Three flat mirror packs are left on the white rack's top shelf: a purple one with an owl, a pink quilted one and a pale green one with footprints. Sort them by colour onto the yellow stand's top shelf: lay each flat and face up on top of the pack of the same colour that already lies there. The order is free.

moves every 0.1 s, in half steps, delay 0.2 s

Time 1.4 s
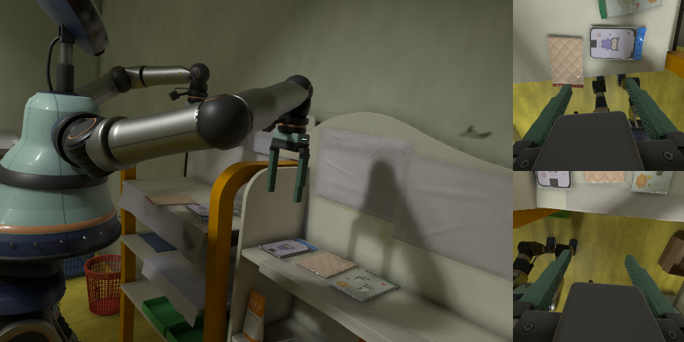C510 R518550466500600500562500421080e484508406 L449543570500600501562500421080e381495587

hold
R500494500 L500494500
R500480500e500482500 L500480500e500482500
R500466500e500464500 L500466500e500464500
R500462500e500458500 L500462500e499458502
R500468500e500466500 L500468500e499466502
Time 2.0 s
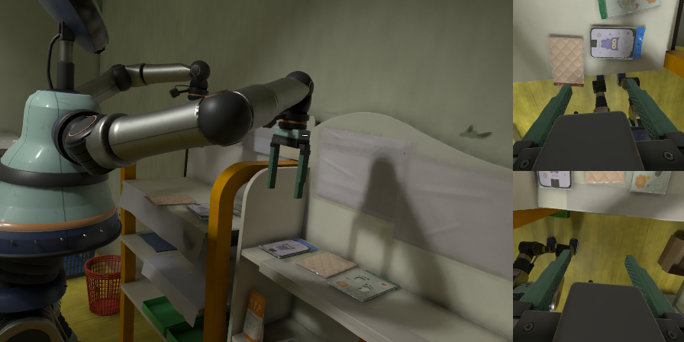C510 R518546466500600500562500421080e484504406 L449539570500600501562500421080e381491587

R500484500e500482500 L500484500e502482501
hold
L500500500
hold
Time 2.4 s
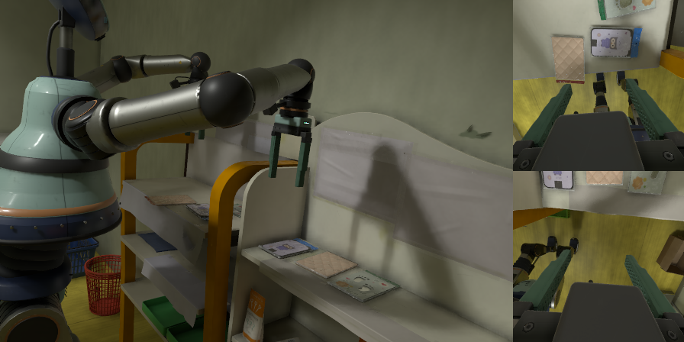C510 R518542466500600500562500421080e484500406 L449535570500600501562500421080e381486587

hold
R508506505501506498500 L492500505
R517516514499512497500 L486500510
R529530521499522494500 L476500518
R538540530498530492500 L465500525
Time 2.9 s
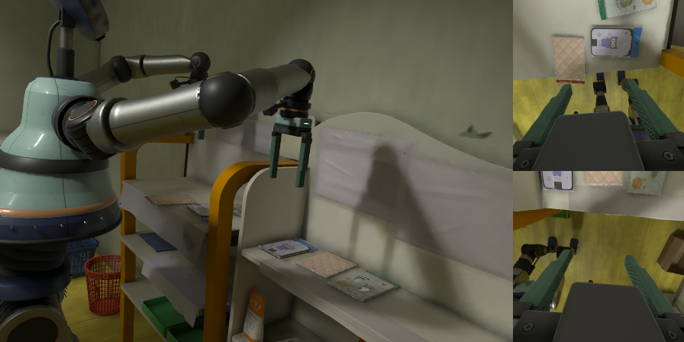C510 R519543467501600501559500419080e485500407 L448535570500600501562500421080e379487588

R542546530498534492500 L452500533
R543548533499536490500 L442498541
R546550532500536488500 L434498546
R544548531500536488500 L432500546e429510521
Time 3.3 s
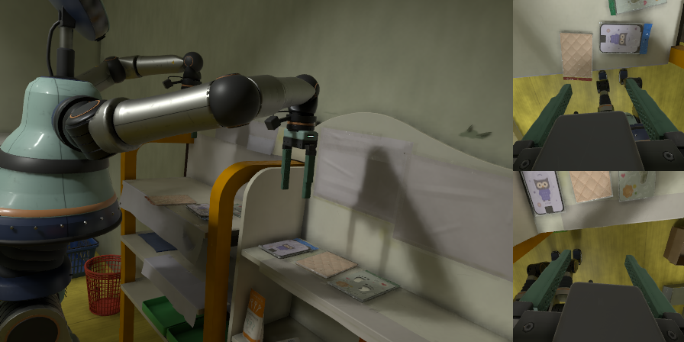C510 R528552473506600498539496408080e488500414 L439535576500600501562500421080e369488593

R544548531499536490500 L432500546e430510516
R542550530498536489500 L432500546e431516515
R541550529499536487500 L431502548e435520512
R541550529502536487500 L431500548e434522509
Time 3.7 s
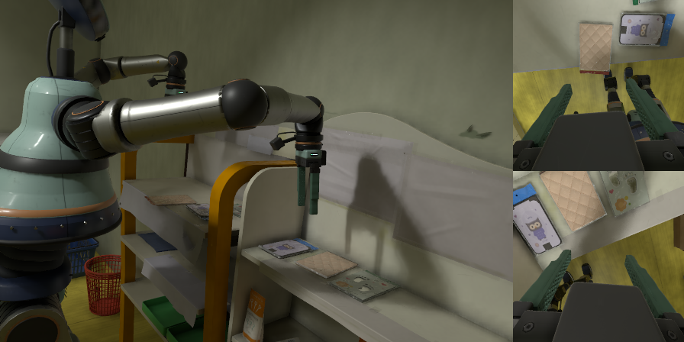C510 R537563480513599495512493401080e492502425 L425535587501600501562500421080e353491597

R539548528502534487500 L432498546e439522506
R537550527500534488500 L432500546e438526503
R536550526502534487500 L431502548e441526499
R534550525502534487500 L432500549
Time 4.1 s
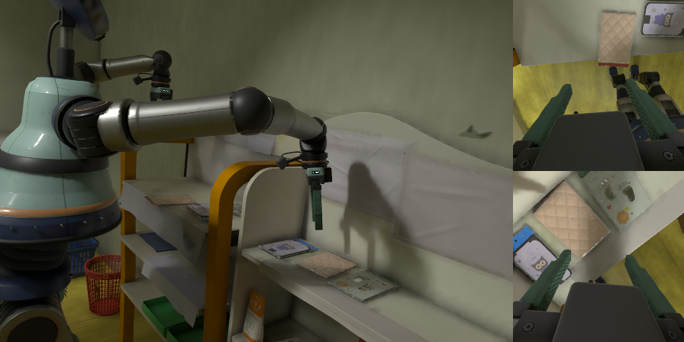C510 R546574486520598490484493401080e494506436 L409535597501600500562500421080e339497599

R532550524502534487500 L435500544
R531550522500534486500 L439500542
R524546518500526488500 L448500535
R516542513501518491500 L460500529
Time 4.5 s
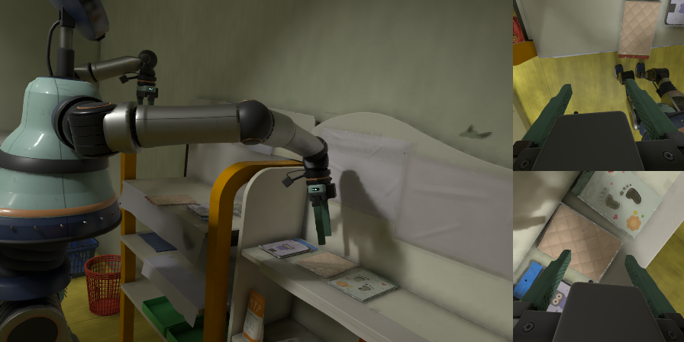C510 R554585492525595485458497409080e495513448 L395535607500600500562500421080e328503598

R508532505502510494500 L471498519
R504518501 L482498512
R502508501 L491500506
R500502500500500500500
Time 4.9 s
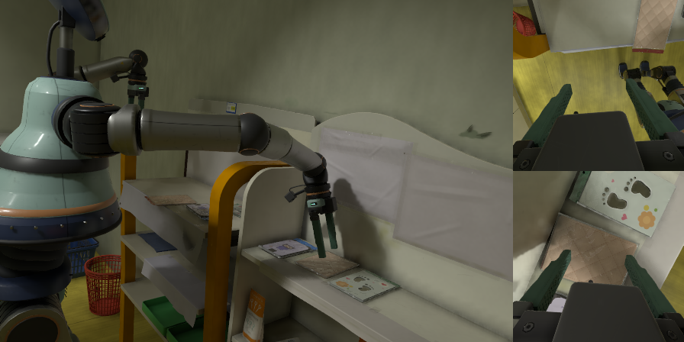C510 R557593494529594482447500415080e494517453 L387535613500600501562500421080e323505597

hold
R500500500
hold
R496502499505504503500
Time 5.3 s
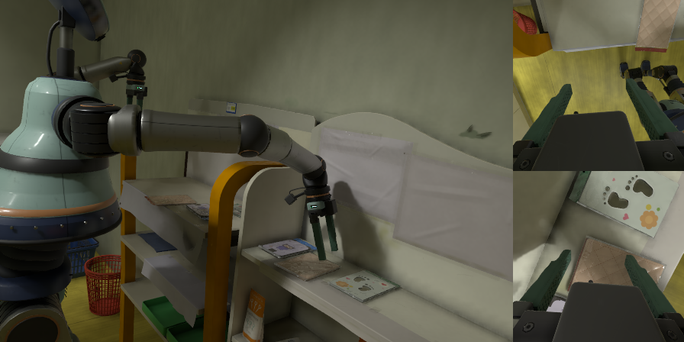C510 R557594494529594482447500415080e494517453 L386535613500600501562500421080e323506597

R490502501509510508500
R484504499513514513500
R481504497518518516500
R481504497521520519500
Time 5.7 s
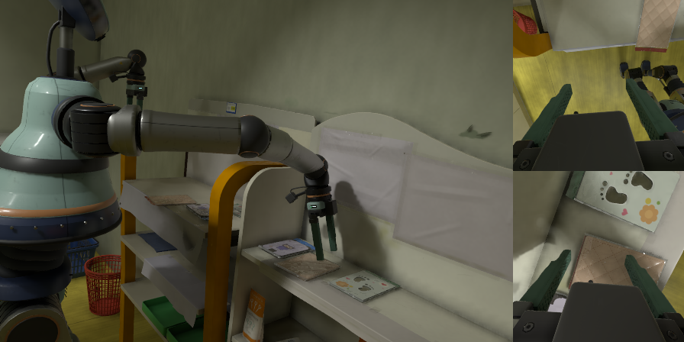C510 R555594494523596486442502419080e494518452 L386535613500600501562500421080e323506597

R479506499521520519500
R478506500520520518500
R478504500518520519500
R478504500520520520500
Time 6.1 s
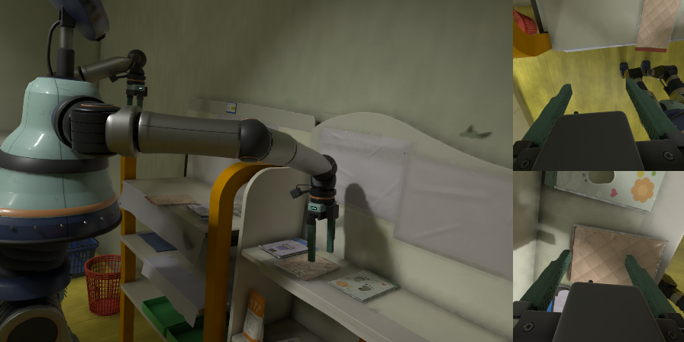C510 R550596494508600499430505429080e495519446 L386535613500600501562500421080e323506597

R479504499521520519500
R479502499521520519500e503504471
R478502500520520518500
R480502501520520518500
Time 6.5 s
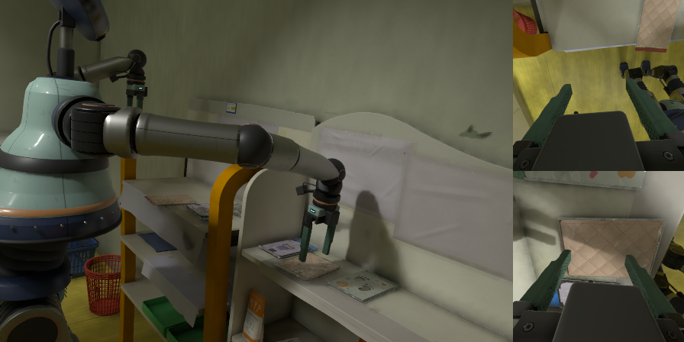C510 R546596493494599515419504441080e496521440 L386535613500600501562500421080e323505597

R481504500518518516500
R487508498513512513500
R493512500509508508500
R497514501
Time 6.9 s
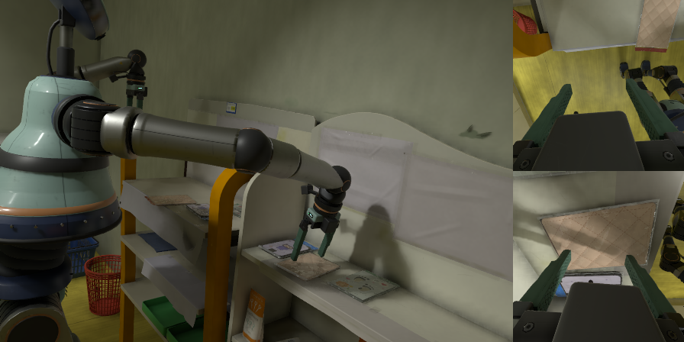C510 R542597493486595528412501453080e495524434 L386535613500600501562500421080e323505597

R497512501
hold
hold
hold
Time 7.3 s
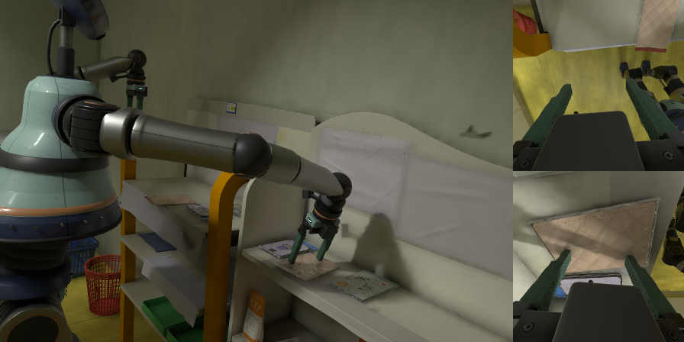C510 R541599494485594530411500454080e495525434 L386535613500600501562500421080e323505597

R500504500
R500510500
R499514502
hold
hold
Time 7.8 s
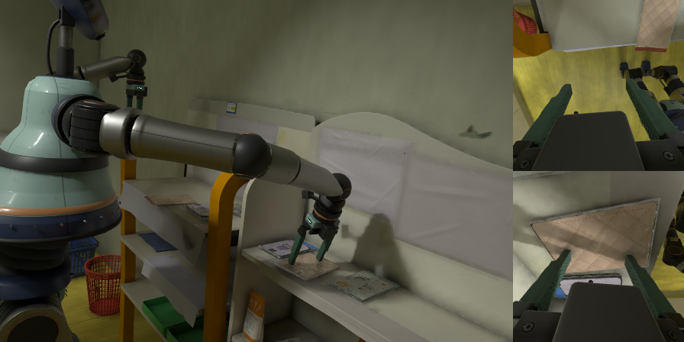C510 R541600494485594531411501454080e495525434 L386535613500600501562500421080e323505597

R499512502
R498512499499502502500
R495510497500508500500
R491510492500516500500
R485512486499524502500
R482512484499532502500
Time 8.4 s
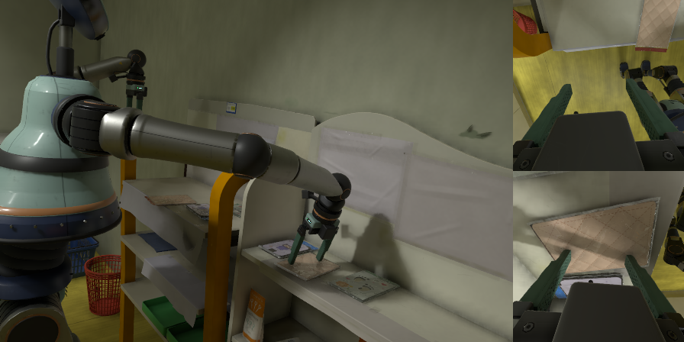C510 R541600493486594531409501458080e495525431 L386535613500600501562500421080e323505597

R479512481499536502500
R479514481499536502500
R479516481497538501500
R480516482497538501500
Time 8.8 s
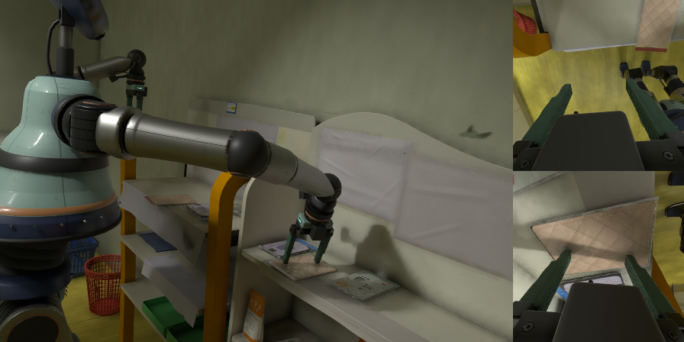C510 R537600491494594534402501480080e493522420 L386535613500600501562500421080e323505597

R479516484499536502500
R481518485499538502500
R483518486497538501500
R485518486496538502500
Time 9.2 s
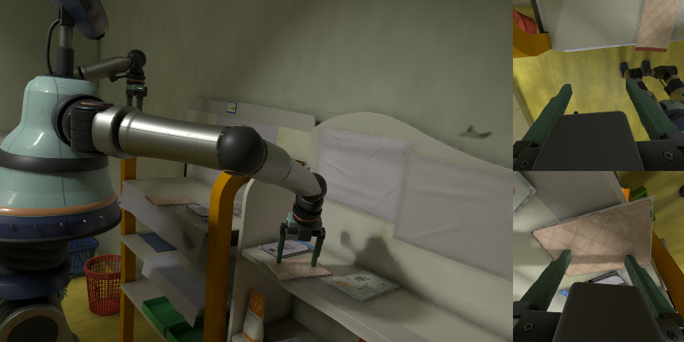C510 R534600488503594535400501507080e491520413 L386535613500600501562500421080e323505597

R489518483498538503500
R495518482499538502500
R499518480497540501500
R503518478496540502500
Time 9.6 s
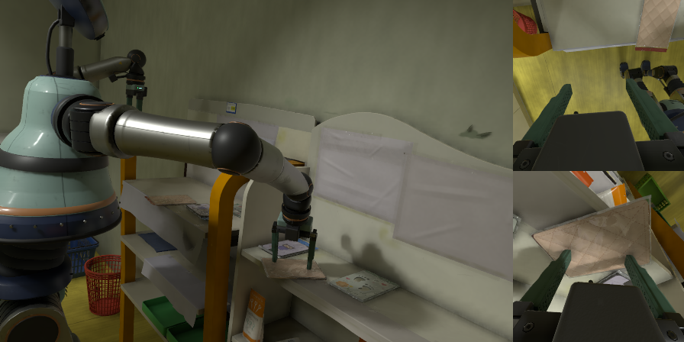C510 R532600486512593533406500534080e489519409 L386535613500600501562500421080e323505597

R507518478498538503500
R507518478498538503500
R507518478496536502500
R506518480496530502500
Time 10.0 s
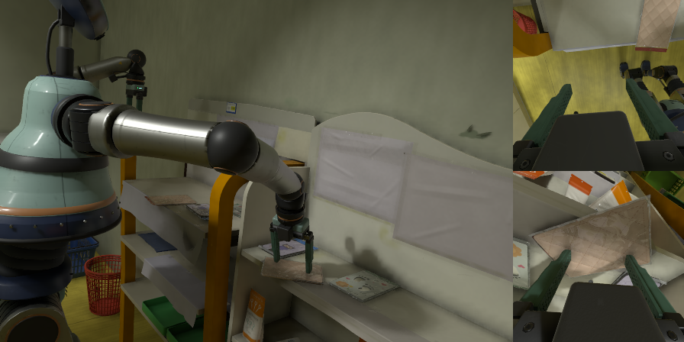C510 R533600483521593529419500558080e488519407 L386535613500600501562500421080e323505597

R505516484498522503500
R503516488498514503500
hold
hold
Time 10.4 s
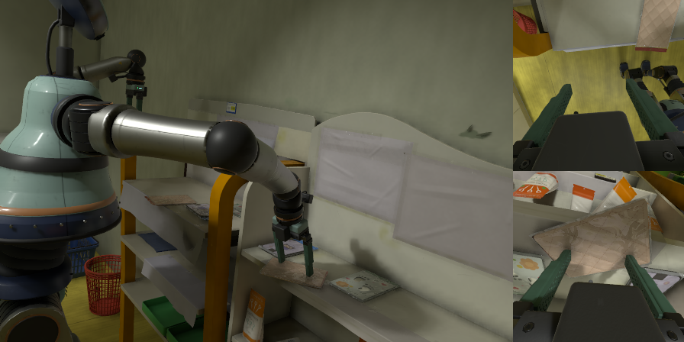C510 R534600481525594525431500572080e488519407 L386535613500600501562500421080e323505597

R501502496499502502500
R500500493499502502460
R501486498502502501460
R503472507503502502460
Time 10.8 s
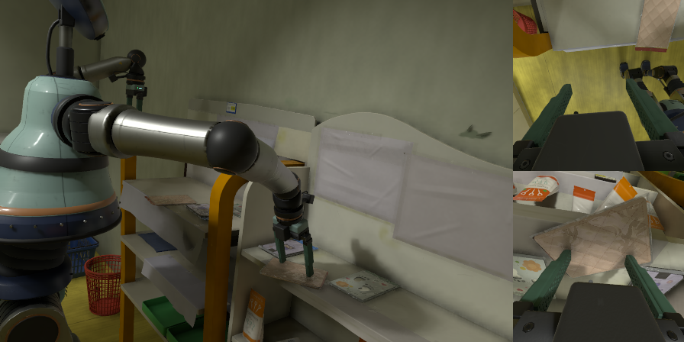C510 R534600480525594524432500573080e488519406 L386535613500600501562500421080e323505597

R515468522512504503467
R526474534523506505500
R535482542529508507500
R536488547532510506500
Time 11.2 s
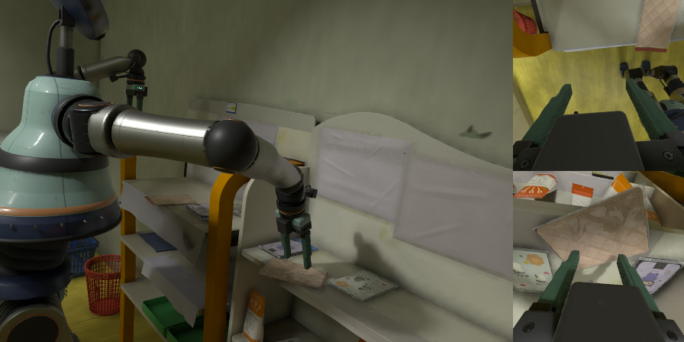C510 R536594483524592530433494574047e488518406 L386535613500600501562500421080e323505597

R535494549534510506500
R534494546534510506500
R531494540534510506500
R529494536536510504500
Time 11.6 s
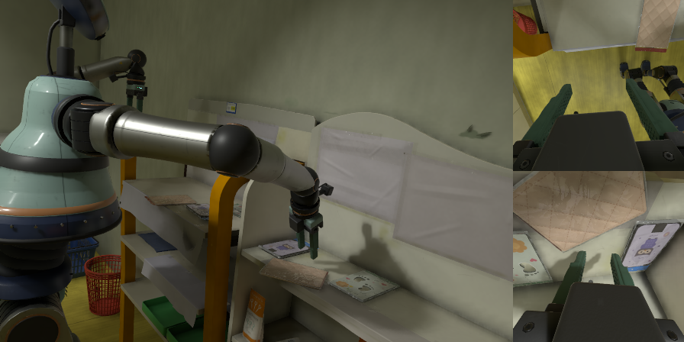C510 R544592493522584550440472575037e489521409 L386535613500600501562500421080e323505597

R527494532536510504500
R523492527536512504500
R520492520534512506500
R517492514534512506500
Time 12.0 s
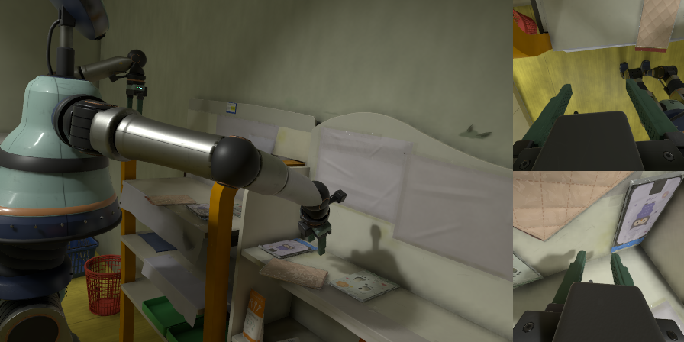C510 R550590501524569568447450569037e489528410 L386535613500600501562500421080e323505597

R514490507534510506500
R510488499534510506500
R504486493536512504500
R500486486534512503500
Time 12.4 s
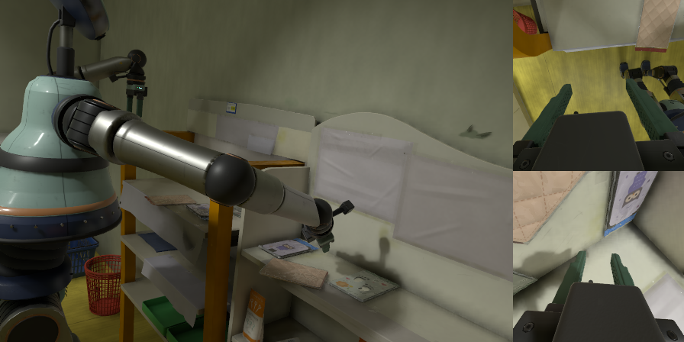C510 R554588503527551582455432557037e487536408 L386535613500600501562500421080e323505597

R496484476533512505500
R489484469534514506500
R483482460534514506500
R477482454532514506500
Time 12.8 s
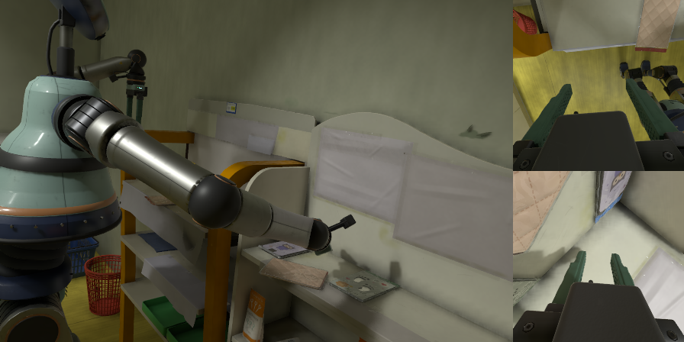C510 R553585499534530589462417542037e481544401 L386535613500600501562500421080e323505597

R472486448531516508500e454516453
R468490446528516509500e454508453
R463492443523516508500
R460496440522516510500
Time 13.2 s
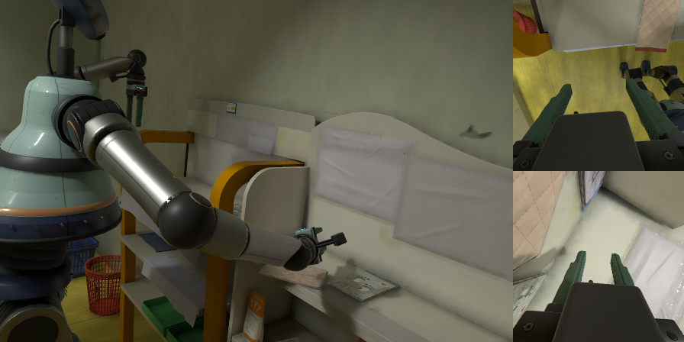C510 R548582489543511589471408525037e471548391 L386535613500600501562500421080e323505597

R456504440522516510500
R451514439520516510500
R446522436517518514500
R441534440515518514500
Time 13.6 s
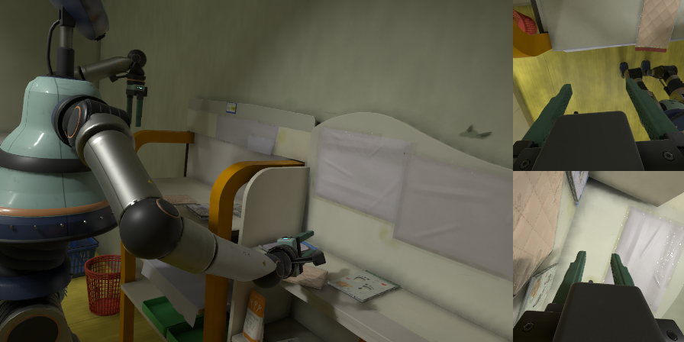C510 R539582476554500584480403512037e457550381 L386535613500600501562500421080e323505597

R437550450513518516500
R443564467512518518500e426540497
R450568484509516515500e440542508
R462556496507512512500
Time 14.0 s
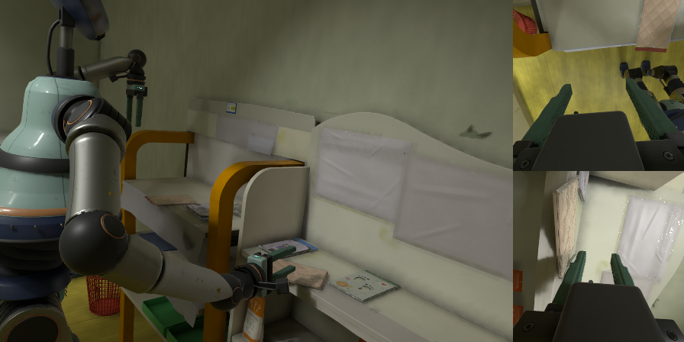C510 R526591464565498576493400504037e439556377 L386535613500600501562500421080e323505597

R476538504505506508500
R488518504
R497506501
hold
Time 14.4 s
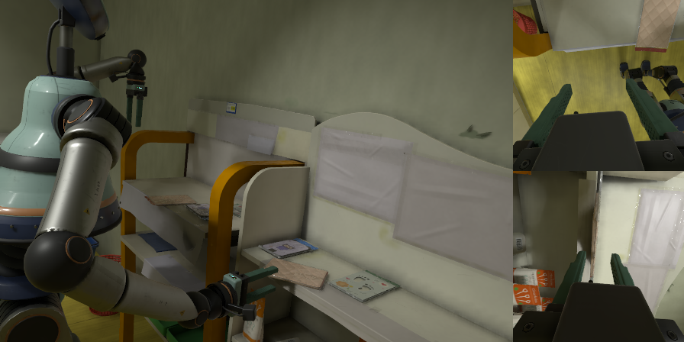C510 R518601463571500571501400499037e433562379 L386535613500600501562500421080e323505597

hold
R509500508
R517502518
R526506529498502499500
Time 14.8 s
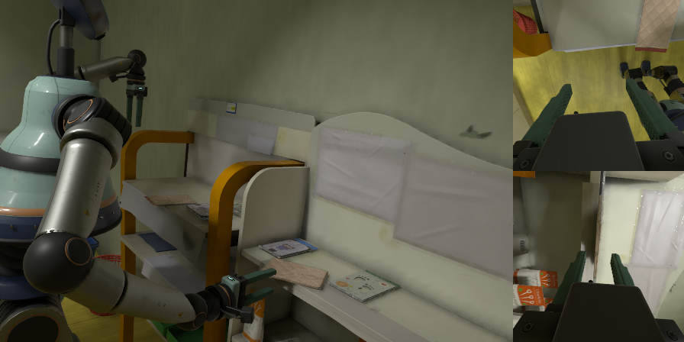C510 R519601463570500571501400499037e433563379 L386535613500600501562500421080e323505597

R532506535
R528504530
R520504520
R511502509
